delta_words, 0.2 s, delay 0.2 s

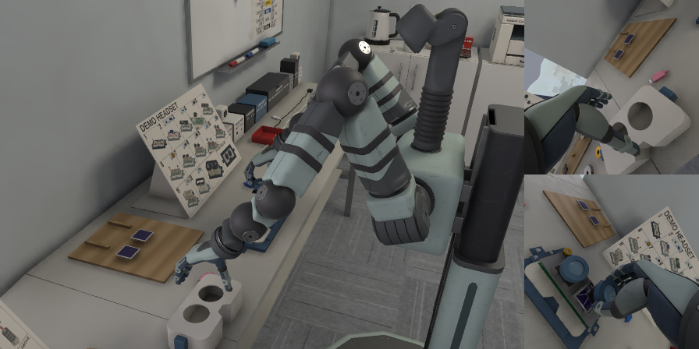R 18 631 1139, 0 100 0, -98 0 19, 42, tips 14 12 105, 18 65 105, 3 69 105, -10 65 103. L -96 649 758, -1 100 -1, 93 0 -36, 81, tips 13 11 103, 18 -89 104, 4 -89 105, -11 -90 102. Base. Camera 752, 1 47 88, 100 -3 0

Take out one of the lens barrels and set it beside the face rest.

R left 2 near 2 tipaway 0 close 15t499516498i500491499m500494499r500497500 L left 1 near 1t500498501i500501501m500500500r500500500 B500500500
